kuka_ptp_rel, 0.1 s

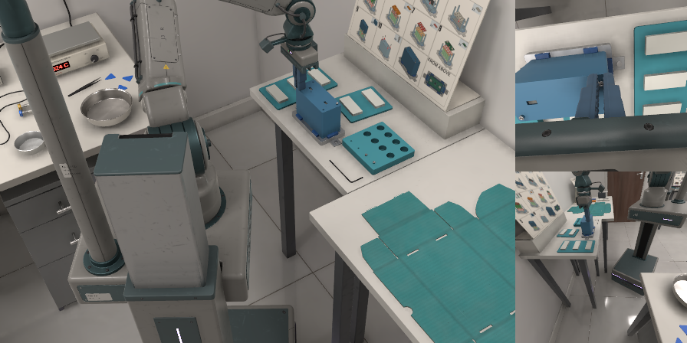R joints -16 55 -69 109 60 62 163, 476 -249 913, 0 0 -100, 88 48 0, 6. Torso joints 525. Base. Camera -835 -232 1899, 71 6 -70, 2 -100 -6

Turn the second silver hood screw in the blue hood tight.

PTP_REL {A1 1.01, A2 -1.77, A3 2.06, A4 -0.07, A5 -1.92, A6 -1.58, A7 -10.49}
GRIP(15.5)
